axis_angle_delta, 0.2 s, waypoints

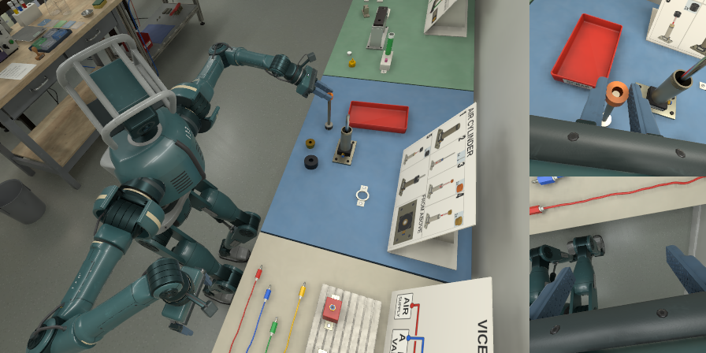R 303 -373 1045, 0 0 -100, 0 -100 0, 110. L 479 450 1038, 82 5 -57, 6 -100 0, 26. Base. Camera 630 -493 1844, -28 53 -80, 95 29 -14

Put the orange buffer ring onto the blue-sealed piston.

right position: 0.0 0.0 0.0
left position: 0.0 0.0 1.5; rotation: 0.38 0.13 0.92 0.1; gripper: 0.0
base: 0.0 0.0 0.0
